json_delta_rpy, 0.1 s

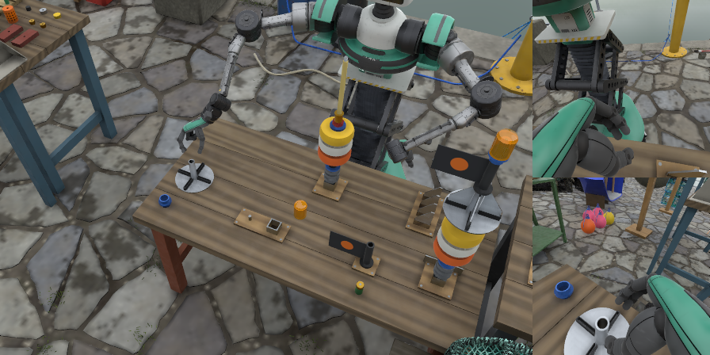R 622 -522 140, 43 12 -90, 27 -96 0, 46, tips 15 16 124, 24 77 125, 7 77 126, -10 40 66, -21 39 60. L 370 256 186, -22 41 -89, 87 49 1, 18, tips 15 -30 124, 23 -63 125, 6 -64 125, -10 -40 66, -21 -39 60. Base. Camera 1692 352 1523, -58 -30 -76, -44 90 -2

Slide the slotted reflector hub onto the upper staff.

{"right": {"position": {"x": 4.9, "y": 1.6, "z": -11.7}, "grip": 0.39, "thumb": {"thumb_x": 0.0, "thumb_y": 2.6, "thumb_z": 0.0}, "index": {"index_x": 0.0, "index_y": -2.5, "index_z": 0.0}, "middle": {"middle_x": 0.0, "middle_y": -2.5, "middle_z": 0.0}}, "left": {"grip": 0.19}}
